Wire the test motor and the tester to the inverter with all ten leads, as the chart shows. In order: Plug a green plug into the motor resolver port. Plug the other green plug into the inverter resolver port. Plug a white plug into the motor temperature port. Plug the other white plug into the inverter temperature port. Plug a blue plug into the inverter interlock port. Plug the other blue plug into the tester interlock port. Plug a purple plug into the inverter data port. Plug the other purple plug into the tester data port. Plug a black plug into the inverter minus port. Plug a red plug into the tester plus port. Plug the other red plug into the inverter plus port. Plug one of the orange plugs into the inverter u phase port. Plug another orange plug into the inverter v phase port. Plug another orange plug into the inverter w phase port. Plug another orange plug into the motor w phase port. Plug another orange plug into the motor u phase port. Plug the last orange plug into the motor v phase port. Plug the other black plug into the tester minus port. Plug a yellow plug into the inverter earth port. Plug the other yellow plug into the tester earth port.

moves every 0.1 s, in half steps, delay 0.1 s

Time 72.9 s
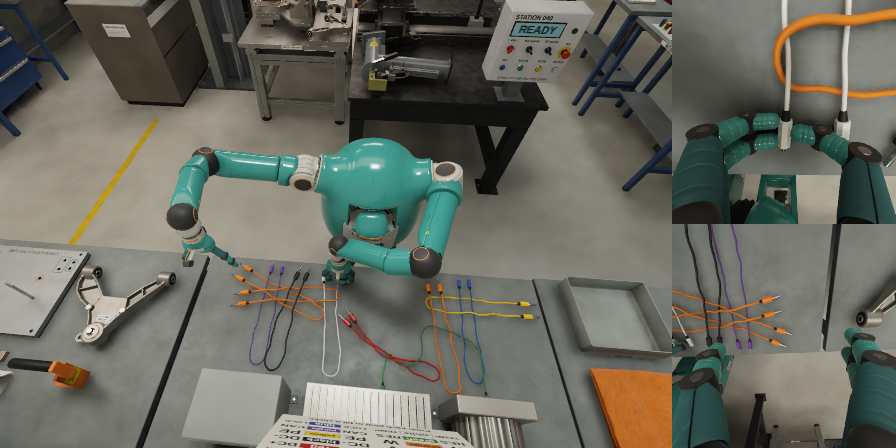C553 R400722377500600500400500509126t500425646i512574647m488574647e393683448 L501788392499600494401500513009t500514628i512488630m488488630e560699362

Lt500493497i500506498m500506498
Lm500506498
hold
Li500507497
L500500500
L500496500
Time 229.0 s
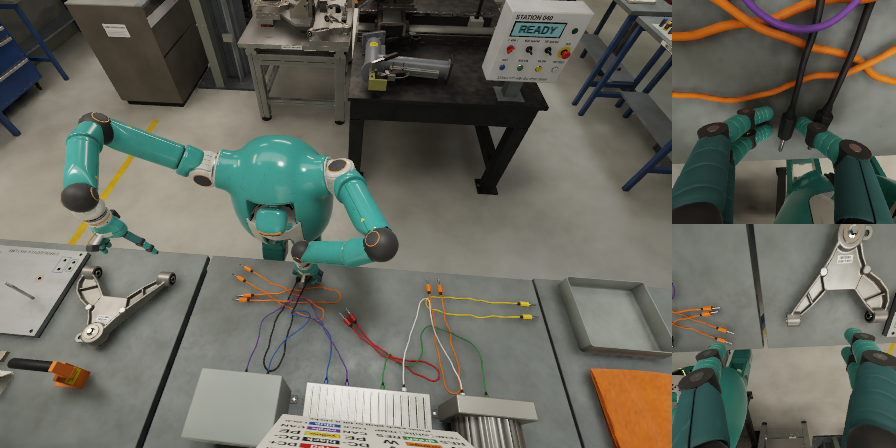C553 R343706380500600500400500509126t500425646i512574647m488574647e321651451 L472783393502600510402500522025t500522646i512480646m488480647e528682366

L500502500502502500500
L500500498502514500500
L500500498500526500500i500498501e486490499
L500502498500522500500
L498502498
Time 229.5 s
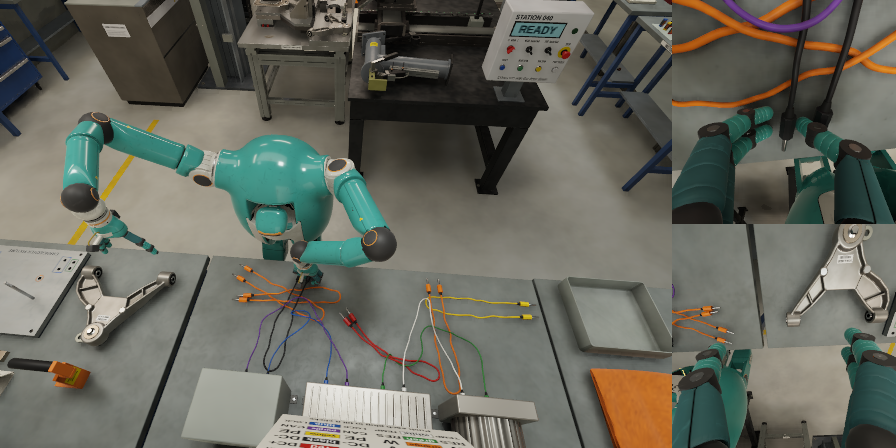C553 R343706380500600500400500509126t500425646i512574647m488574647e322651451 L473783393504599509406501533025t500522646i512480647m488480647e527681366

hold
hold
hold
L500504500t500496500i500504500m500504500
L500506500t500495500i500505500m500505500
L500508500t500495500m500505500
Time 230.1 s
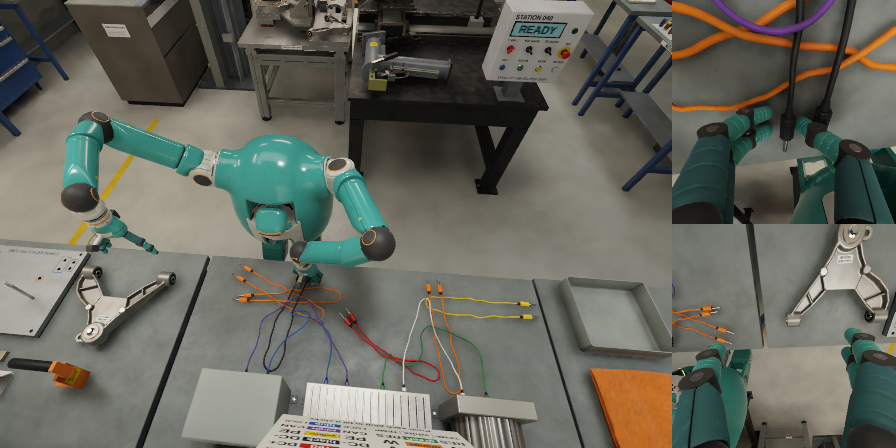C553 R343706380500600500400500509126t500425646i512574647m488574647e322650451 L472783393504599510406501535024t500521646i512479646m488480647e526681366

L498508500500500502500t500495500i500505500m500505500
Lt500495500m500505500
Lt500500499m500501500
L500504500t500501500i500504501
L500500500m500500499
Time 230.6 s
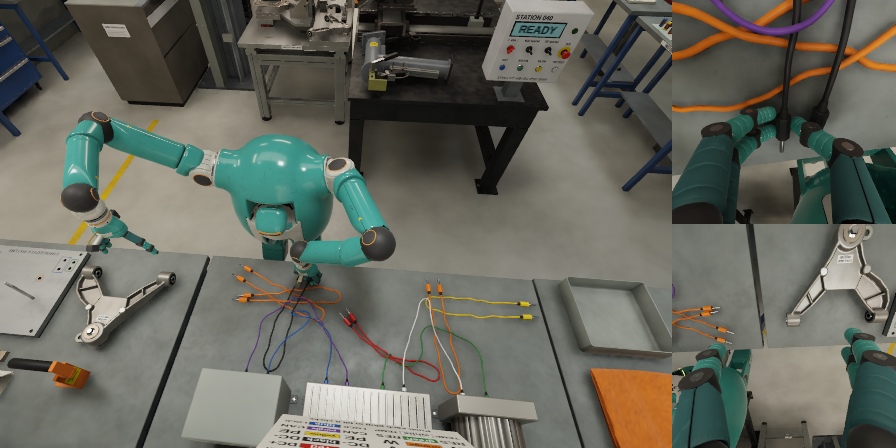C553 R343706380500600500400500509126t500425646i512574647m488574647e322650451 L472783393504600509406500535014t500515646i512483646m488484647e526681366

L498496500i500504500
L498492500i500505500
L500480500t500498499i500501499m500501499
L500464498t500489496i500506498m500508498
L499440494500494500500t500481491i500513494m500514495
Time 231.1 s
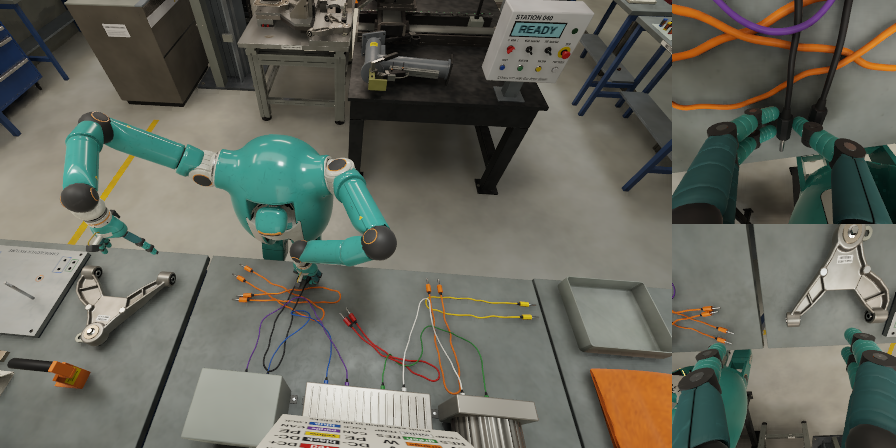C553 R343706380500600500400500510126t500425646i512574647m488574647e322651451 L472781393504599509406500535015t500517646i512487647m488484646e527679367

L499416492500482500500t500477488i500518492m500518493e525434528
L499396490500452500500t500478489e538422543
L501386490502422498500i500518492e549424554
L503384488502406498500e552430561
L506392481500400500500e554442565
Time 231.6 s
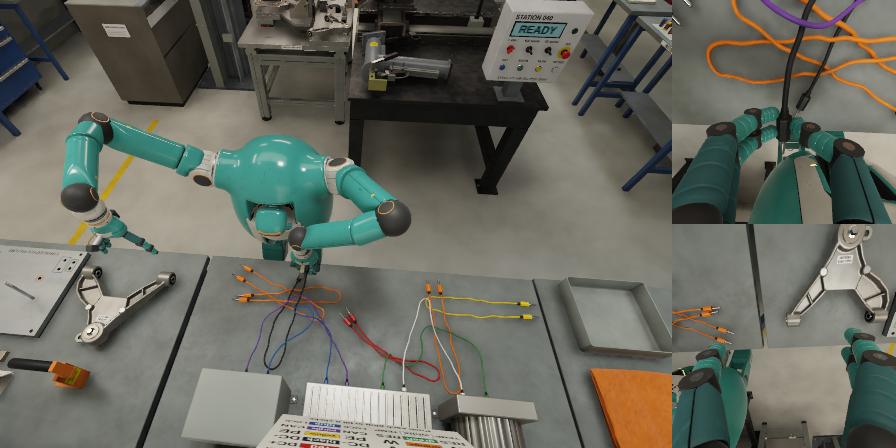C553 R343706380500600500400500509126t500425646i512574647m488574647e322651451 L472757390500600510400500501010t500514645i512487646m488486646e536662376

L519404464500398500500e561458569
L535422445502398500500e562476567
Re498502498 L552458429502398500500
L563492418500398498500
L566516414500398498500
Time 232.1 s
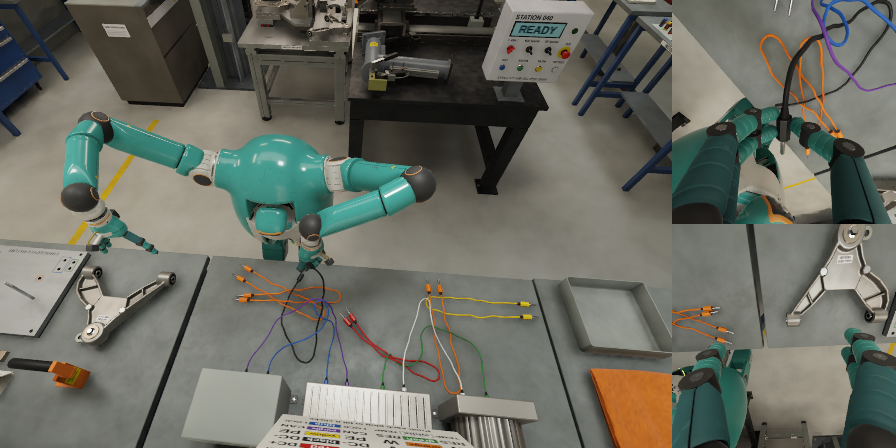C553 R343706380500600500400500509126t500425646i512574647m488574647e321651451 L479734379491599506442500419010t500514645i512487646m488486646e553653394

L564526414500400498500
L564532416500398498500
L564534416500398498500e512512503
L566534415498398498500e502506498
L564532416498398498500e495506490
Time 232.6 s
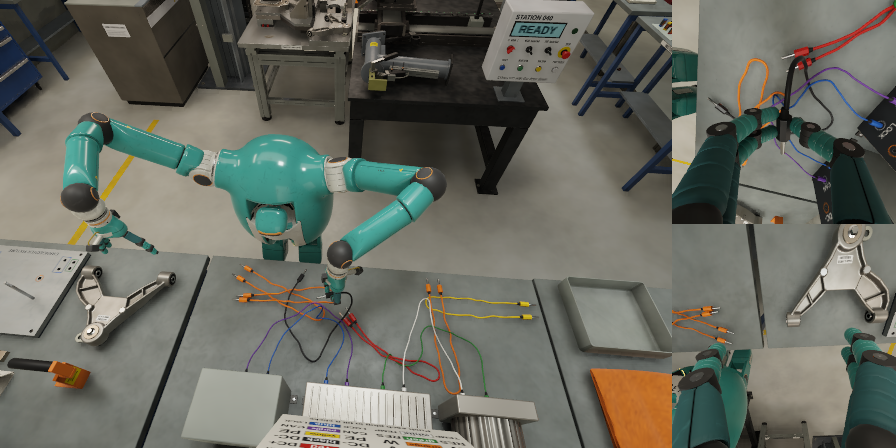C553 R343706380500600500400500510126t500425646i512574647m488574647e321651451 L497741355490599498534501406010t500514645i512487646m488486646e560659398

L558534414500398498500
L554536409500402498500
L543538398498418498500
L528540389498438498500
L508534391498466500500
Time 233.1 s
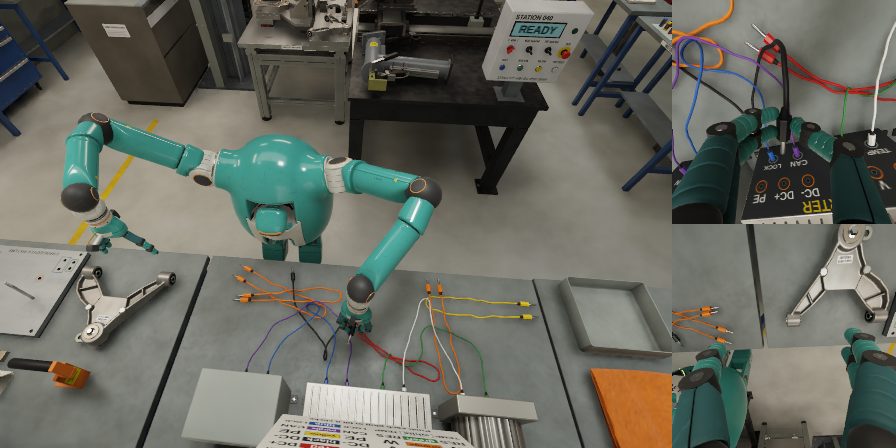C553 R343706380500600500400500510126t500425646i512574647m488574647e321651451 L513751330496600491595500468010t500514645i512487646m488486646e556662390

L495526402e442532439
L491514428
L492504457
L496498478
Lt500480490m500517492
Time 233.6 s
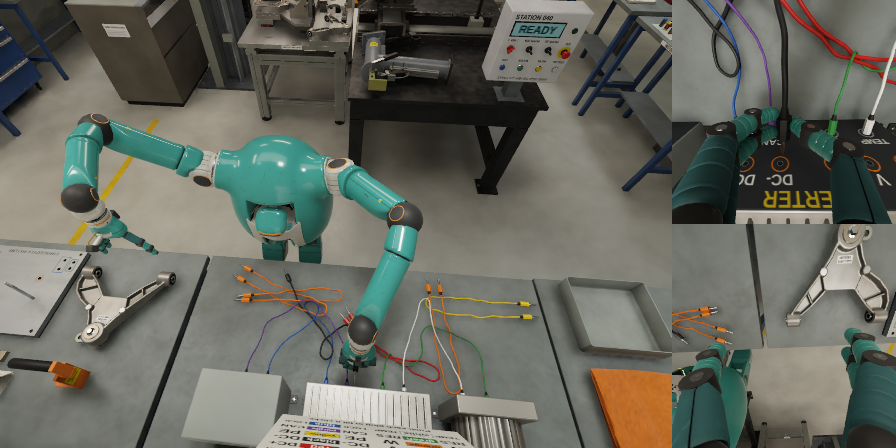C553 R343706380500600500400500510126t500425646i512574647m488574647e321652451 L514757308498599490598500483010t500514645i512487646m488486646e543669376

L500500498
hold
hold
hold
hold
L494500497500492500500
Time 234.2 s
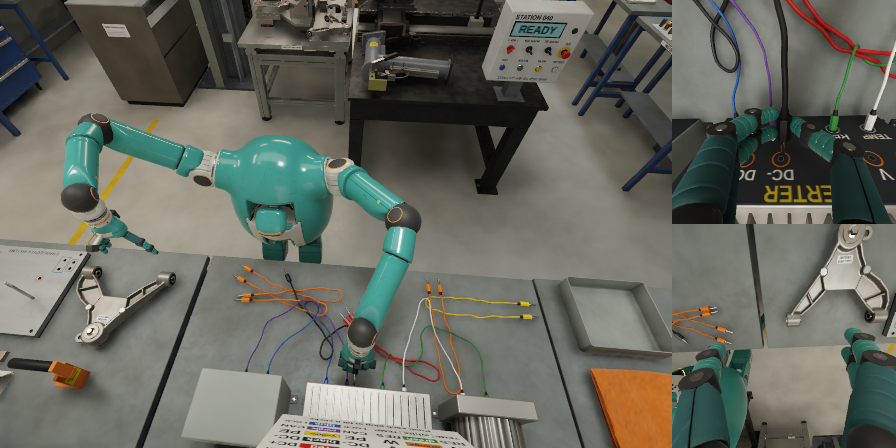C553 R343706380500600500400500510126t500425646i512574647m488574647e321652451 L514757307498599490598500482010t500514645i512487646m488487646e542670376

L487500493500486500500
L489500493
L495500494
L499500494
L499500492
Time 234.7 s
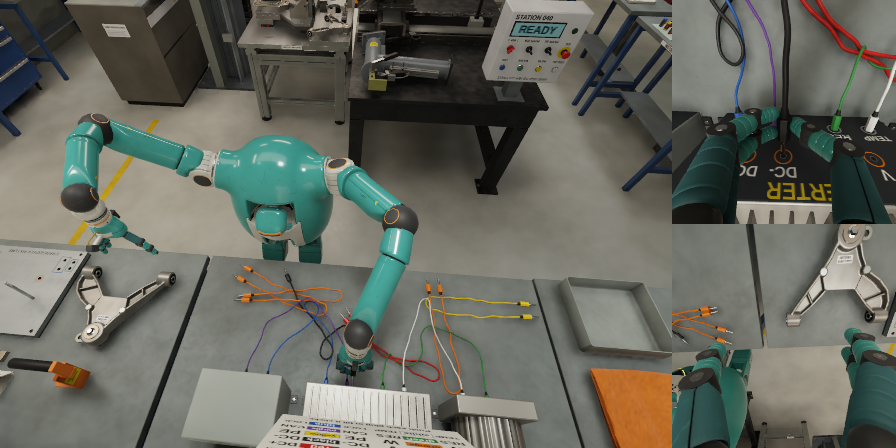C553 R343706380500600500400500510126t500425646i512574647m488574647e321652451 L512757306499599489599500488010t500514645i512487646m488487646e540670375

L499500486
L497500484
L497500488
L500500496
L500500500
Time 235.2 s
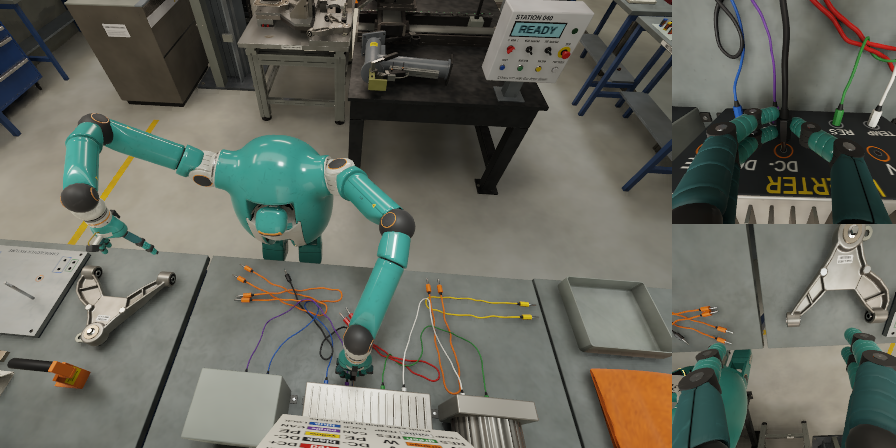C553 R343706380500600500400500510126t500425646i512574647m488574647e321652450 L511757303499599490599500489010t500514645i512487646m488487646e538672373

hold
L500500498t500476488i500522489m500520490
L499500492t500473485i500525487m500523488
L499500486t500472484
L498500480
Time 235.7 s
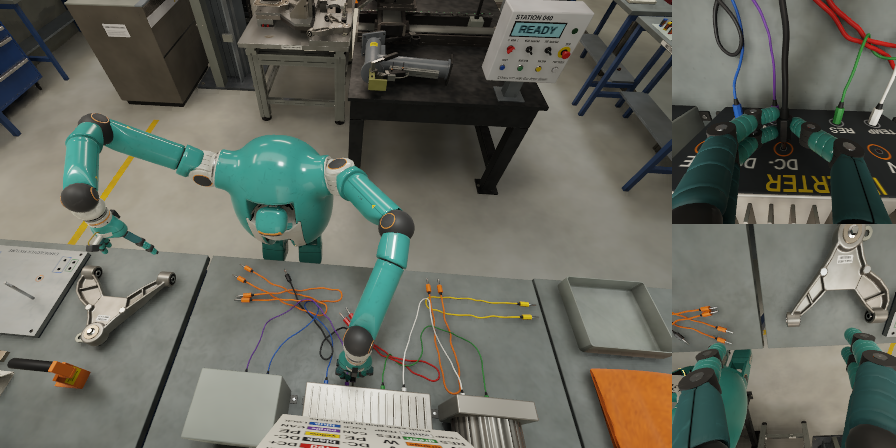C553 R343706380500600500400500510126t500425646i512574647m488574647e321652451 L511757302499599490599500488010t500514645i512487646m488487645e538672373

L498500474m500523489
L497500468
L495498466
L495498472
hold
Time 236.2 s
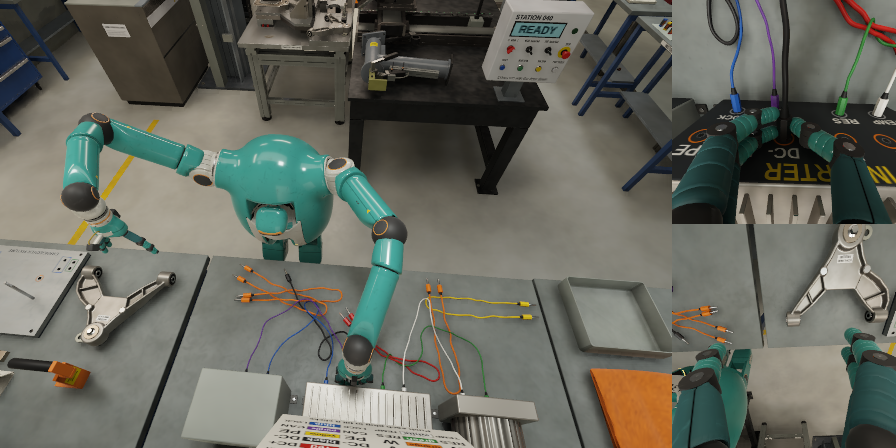C553 R343706380500600500400500509126t500425646i512574647m488574647e321652451 L511757297499600491599500488010t500514644i512487646m488487645e533676370

Lt500471483i500524488
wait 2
L499498494498500500500t500484493i500513495m500512496
L500500500500500500500t500501500i500501500m500501500
L500500500t500502500i500499500m500499500
L500498502t500502500i500497500m500497500
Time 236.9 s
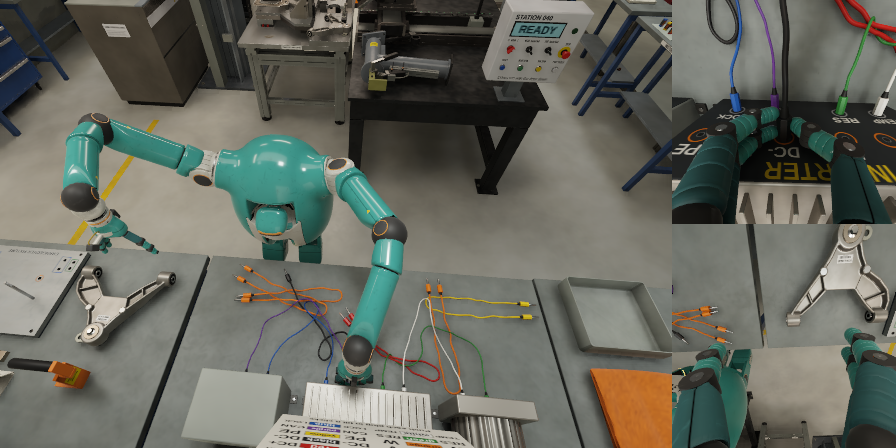C553 R343706380500600500400500510126t500425646i512574647m488574647e321652451 L511757297499600491599500488012t500515645i512487647m488487646e533675370

L503488510t500502500i500496500m500496500
L502476524t500503500i500496500m500496500
L503468550i500496500
L503466574500504500500t500502500i500497500m500497500
L502484588500526500500t500502500
